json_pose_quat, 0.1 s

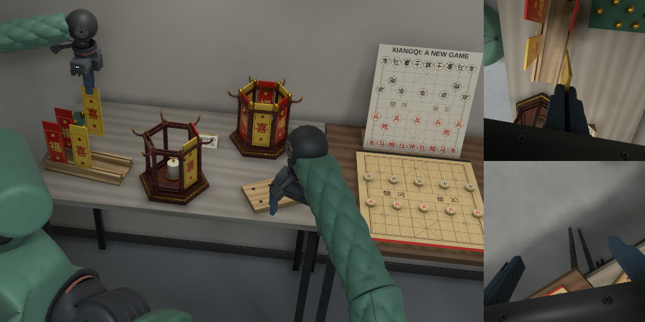R 498 -433 300, 0 -1 -100, 0 100 -1, 110. L 681 348 273, 0 0 -100, 96 27 0, 3. Base. Camera -432 -790 1256, 68 37 -63, 51 -86 4
{"right": {"position": [0.498, -0.433, 0.300], "rotation": [0.001, 0.000, -1.000, 0.003], "gripper": 0.110}, "left": {"position": [0.681, 0.348, 0.273], "rotation": [0.002, -0.603, -0.798, 0.001], "gripper": 0.003}, "base": [0.000, 0.000, 0.000]}

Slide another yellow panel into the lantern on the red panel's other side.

{"right": {"position": [0.499, -0.434, 0.300], "rotation": [0.002, 0.000, -1.000, 0.003]}, "left": {"position": [0.695, 0.315, 0.309], "rotation": [0.002, -0.598, -0.801, -0.003], "gripper": 0.000}}
